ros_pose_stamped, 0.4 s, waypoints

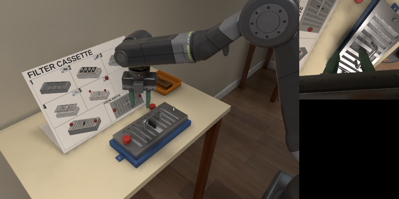R 629 91 973, 0 1 -100, -78 -63 0, 42. Base. Camera 155 560 1496, 54 -59 -60, -74 -67 0
pose: {position: {x: 0.6289, y: 0.0907, z: 0.9733}, orientation: {x: -0.902, y: 0.431, z: 0.003, w: 0.002}}
gripper: {position: 0.0424}
base: {forward: 0.0000, left: 0.0000, turn_left: 0.000}

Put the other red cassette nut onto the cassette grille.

pose: {position: {x: 0.6657, y: -0.0038, z: 0.9345}, orientation: {x: -0.994, y: 0.107, z: 0.002, w: 0.000}}
base: {forward: -0.0002, left: 0.0002, turn_left: 0.000}
